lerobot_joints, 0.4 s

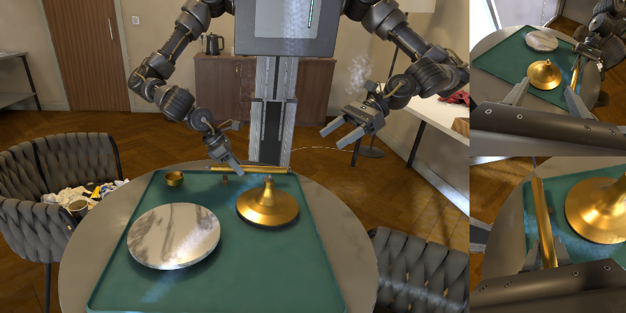R joints 29 37 -48 100 -68 -15 -154, 408 -138 799, -2 60 -80, 99 10 6, 25. L joints 37 45 -50 114 -47 -8 -124, 487 111 955, 26 -79 -55, -95 -32 0, 70. Torso joints 809. Base. Camera 1194 -124 1250, -89 -4 -46, -5 100 2
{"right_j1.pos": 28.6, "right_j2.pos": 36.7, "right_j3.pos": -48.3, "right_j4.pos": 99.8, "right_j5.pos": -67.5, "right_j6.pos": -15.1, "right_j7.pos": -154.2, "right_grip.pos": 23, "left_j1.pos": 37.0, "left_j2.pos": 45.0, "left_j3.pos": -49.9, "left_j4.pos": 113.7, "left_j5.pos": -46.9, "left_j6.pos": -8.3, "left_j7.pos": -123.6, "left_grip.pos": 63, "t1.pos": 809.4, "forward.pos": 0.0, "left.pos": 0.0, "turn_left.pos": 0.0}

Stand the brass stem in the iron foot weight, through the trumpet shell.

{"right_j1.pos": 47.8, "right_j2.pos": 38.6, "right_j3.pos": -63.4, "right_j4.pos": 115.8, "right_j5.pos": -73.3, "right_j6.pos": -21.2, "right_j7.pos": -142.6, "right_grip.pos": 14, "left_j1.pos": 37.1, "left_j2.pos": 45.0, "left_j3.pos": -49.9, "left_j4.pos": 113.8, "left_j5.pos": -47.0, "left_j6.pos": -8.3, "left_j7.pos": -123.5, "left_grip.pos": 63, "t1.pos": 808.5, "forward.pos": 0.1, "left.pos": 0.0, "turn_left.pos": 0.0}
